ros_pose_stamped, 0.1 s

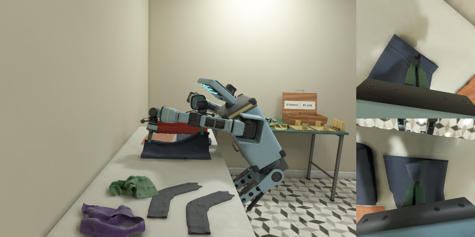R 337 -6 150, -3 3 -100, -28 96 4, 3. L 714 45 94, 19 14 -97, 36 -93 -7, 5. Base. Camera 525 1807 597, -1 -98 -19, -100 0 3
right_pose: {position: {x: 0.3370, y: -0.0058, z: 0.1502}, orientation: {x: 0.142, y: -0.990, z: -0.018, w: 0.012}}
right_gripper: {position: 0.0035}
left_pose: {position: {x: 0.7145, y: 0.0450, z: 0.0942}, orientation: {x: -0.977, y: -0.176, z: -0.109, w: 0.053}}
left_gripper: {position: 0.0046}
base: {forward: 0.0000, left: 0.0000, turn_left: 0.000}

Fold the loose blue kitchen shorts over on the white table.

right_pose: {position: {x: 0.3365, y: -0.0053, z: 0.1504}, orientation: {x: 0.142, y: -0.990, z: -0.018, w: 0.012}}
right_gripper: {position: 0.0000}
left_pose: {position: {x: 0.7142, y: 0.0457, z: 0.0946}, orientation: {x: -0.977, y: -0.177, z: -0.109, w: 0.053}}
left_gripper: {position: 0.0000}
base: {forward: -0.0001, left: 0.0001, turn_left: 0.001}
